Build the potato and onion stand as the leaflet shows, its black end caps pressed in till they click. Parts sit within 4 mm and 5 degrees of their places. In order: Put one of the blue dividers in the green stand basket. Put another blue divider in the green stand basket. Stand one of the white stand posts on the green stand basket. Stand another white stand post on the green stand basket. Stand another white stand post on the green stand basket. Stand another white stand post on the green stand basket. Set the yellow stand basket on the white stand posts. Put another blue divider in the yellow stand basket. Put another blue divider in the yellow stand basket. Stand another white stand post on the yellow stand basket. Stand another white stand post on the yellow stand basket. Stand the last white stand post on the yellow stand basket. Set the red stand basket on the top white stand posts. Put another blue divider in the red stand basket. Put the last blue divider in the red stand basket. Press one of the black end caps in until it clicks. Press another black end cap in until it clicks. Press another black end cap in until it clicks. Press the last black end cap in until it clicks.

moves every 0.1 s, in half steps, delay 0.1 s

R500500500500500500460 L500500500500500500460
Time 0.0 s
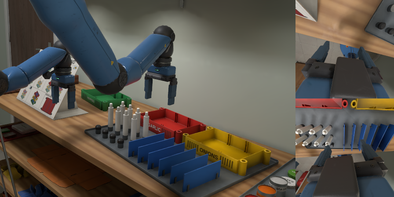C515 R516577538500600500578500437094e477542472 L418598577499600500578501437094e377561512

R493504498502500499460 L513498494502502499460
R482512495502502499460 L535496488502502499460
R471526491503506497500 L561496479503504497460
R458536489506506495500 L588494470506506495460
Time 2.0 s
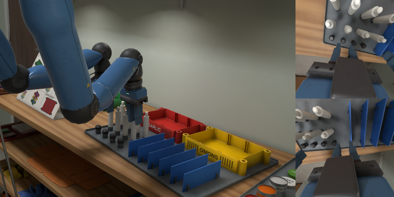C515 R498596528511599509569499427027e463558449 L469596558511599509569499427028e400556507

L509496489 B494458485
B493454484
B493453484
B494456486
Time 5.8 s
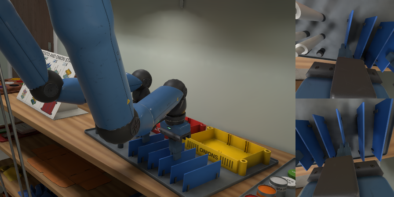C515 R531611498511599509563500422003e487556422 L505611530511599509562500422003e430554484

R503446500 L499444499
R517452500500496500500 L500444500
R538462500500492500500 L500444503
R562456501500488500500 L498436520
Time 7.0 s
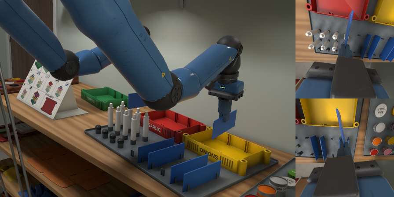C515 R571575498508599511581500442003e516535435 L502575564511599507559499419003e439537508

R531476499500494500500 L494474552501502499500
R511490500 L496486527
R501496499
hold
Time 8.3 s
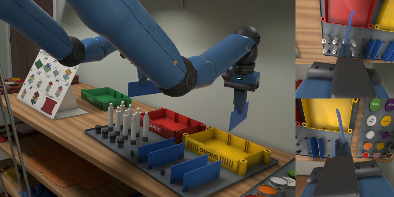C515 R578570498508599512584500445003e519532436 L501570573512599508558499418003e440532513

B502506500
B505514500
B508522500
B511529500
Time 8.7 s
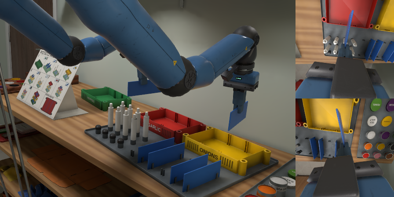C515 R577570501507599512584500445003e516532442 L500570576512599508558500418003e438532518

B513536500
B515542500
B517548500
B519552499
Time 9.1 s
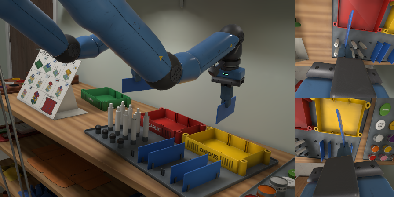C515 R568570518508599512584500445003e508532459 L491570593512599508558499418003e429532536

B520556499
B522560500
B523563500
B523564500
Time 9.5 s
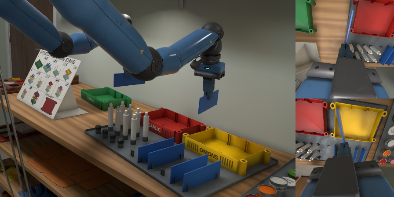C515 R557570543508599512583500445003e496532485 L480570617512599508558500418003e417532561

B523565500
B524565500
B524564500
B523562500
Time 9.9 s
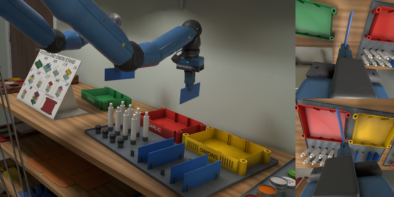C515 R543570571508599511583500445003e483532512 L466570646512599508558499418003e404532589

B521560500
B520557500
B519553500
B517547500
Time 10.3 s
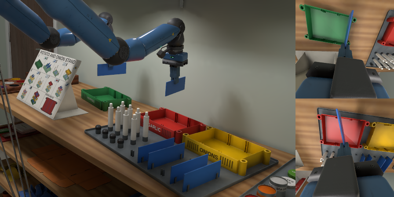C515 R531570596508599511583500445003e471532537 L454571671512599507558499418003e392532613

B515542500
B513536499
B511529499
B508522500
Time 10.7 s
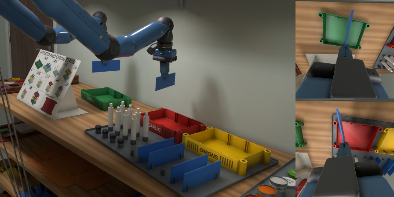C515 R523570613508599511583500445003e463532552 L446571688512599507557499418003e385532629

B505515500
B503507500
L500496494
hold
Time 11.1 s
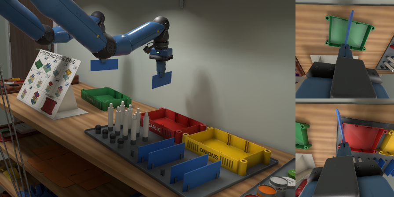C515 R520570618508599511583500445003e461532556 L444571694512599507558499418003e383532633

hold
hold
hold
L497502503
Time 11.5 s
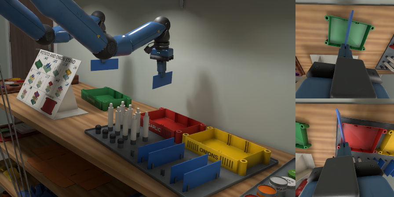C515 R521570617508599512583500445003e462532556 L444570692512599508558500418003e383532632

L497512500
L497524500
L496544502501500499500
L494560503503502497500
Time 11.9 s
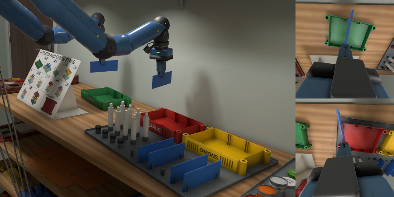C515 R521570618508599511583500445003e462532556 L444575693512599508558499418003e382534632

L490570505503502497500
L489572506503500497500
L492572506503500497500
L493568504503500497500
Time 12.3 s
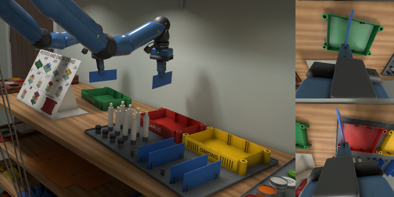C515 R521570618508599512583500445003e462532556 L442591694514599509557500418003e379537630

L494550503
L496530502
L497514500501502499500
hold
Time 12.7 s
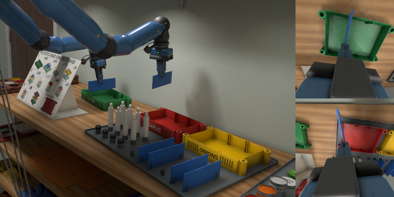C515 R521570618508599512583500445003e462532556 L441600695515598510557500417003e378538630

L499500499500500500500
L500498500
hold
hold
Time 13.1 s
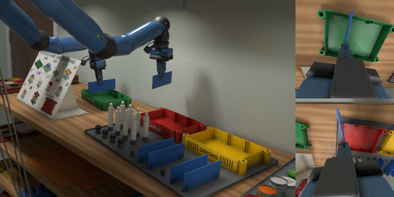C515 R521570618508599512583500445003e462532556 L441601695515598510556500417003e378538630

L501500499
L503502497
L500506497
L499510499
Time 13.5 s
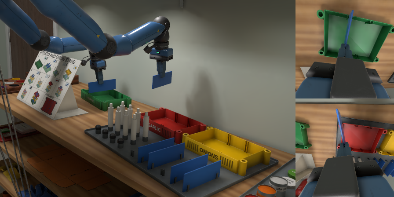C515 R521570618508599512583500445003e462532556 L441602695515598510556500417003e378538630

L497508497
L497504497
L497504497500500503500
L500506500497500506500
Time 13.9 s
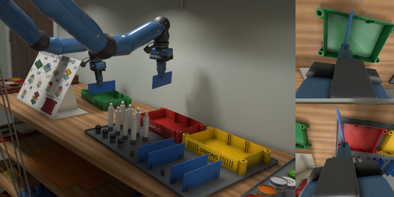C515 R521570618508599512583500445003e462532556 L441603694514598510556500417003e378538630

L501508501497500506500
L501510501497500503500
L501520501499500501500
L501526501
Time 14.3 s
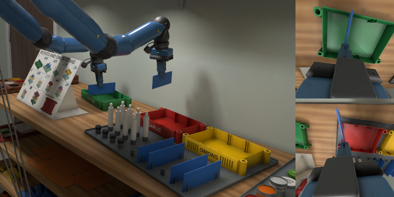C515 R521570618508599512583500445003e462532556 L441607695511599508556500417003e381534632

L500530500
L500530500
L501524501
L500516500
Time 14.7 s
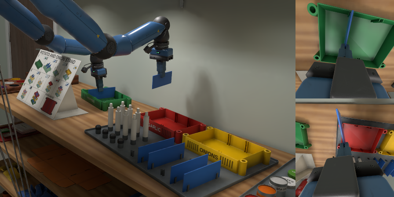C515 R521570618508599512583500445003e462532556 L441613695511599508556500417003e383531634

hold
hold
L500502500500500500525
hold
